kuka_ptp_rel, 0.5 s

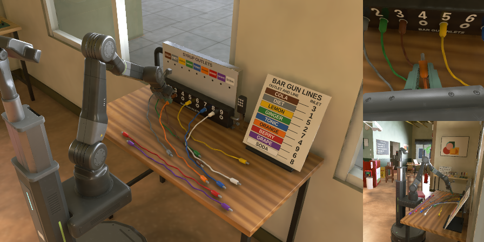R joints -18 28 95 -8 28 14, 606 90 97, 49 9 -87, 17 -99 0, 16. Torso joints 334. Base. Camera -513 -1095 1061, 59 58 -56, 70 -72 0

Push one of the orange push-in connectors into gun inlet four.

PTP_REL {A1 -0.84, A2 9.75, A3 -8.74, A4 -8.99, A5 1.37, A6 16.17}
GRIP(0.2)
